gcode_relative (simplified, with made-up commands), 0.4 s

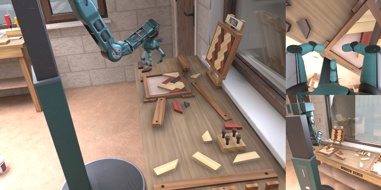R 466 154 894, 0 -3 -100, -17 -99 3, 51, tips 0 -34 138, 29 17 138, -29 17 138. Base. Camera -100 -1170 1479, 30 82 -48, 92 -39 -10

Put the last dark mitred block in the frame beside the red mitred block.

G91 G1 X-1.4 Y78.2 Z-25.1 A1.1 B0.3 C8.6 S50.7
